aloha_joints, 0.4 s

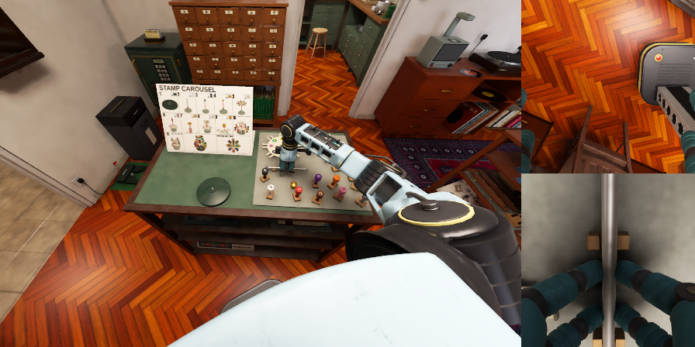R joints 36 44 -38 79 54 -90 -134, 512 -345 27, 1 0 -100, -87 48 0, 4, tips 19 -9 131, 19 11 130, -19 11 131, -19 -10 130. L joints 37 130 -21 113 -53 97 -85, 292 449 398, 0 0 -100, 0 -100 0, 112, tips 19 66 131, 19 -66 131, -19 -66 131, -19 66 131. Torso joints 751. Base. Head -26 52. Camera 120 -32 623, 55 -27 -79, -44 -90 0
[0.654, 2.262, -0.374, 1.979, -0.924, 1.688, -1.481, 1.00, 0.019, 0.066, 0.131, 0.019, -0.066, 0.131, -0.019, -0.066, 0.131, -0.019, 0.066, 0.131, 0.630, 0.766, -0.656, 1.371, 0.934, -1.568, -2.337, 0.04, 0.019, -0.009, 0.131, 0.019, 0.011, 0.130, -0.019, 0.011, 0.131, -0.019, -0.010, 0.130, 0.751, 0.000, 0.000, 0.000, -0.451, 0.916]

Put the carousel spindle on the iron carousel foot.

[0.653, 2.262, -0.374, 1.978, -0.925, 1.688, -1.482, 1.00, 0.019, 0.066, 0.131, 0.019, -0.066, 0.131, -0.019, -0.066, 0.131, -0.019, 0.066, 0.131, 0.700, 0.754, -0.649, 1.480, 0.919, -1.780, -2.076, 0.00, 0.019, 0.003, 0.125, 0.019, -0.006, 0.122, -0.019, -0.008, 0.122, -0.019, 0.006, 0.122, 0.751, 0.000, 0.000, 0.000, -0.450, 0.915]
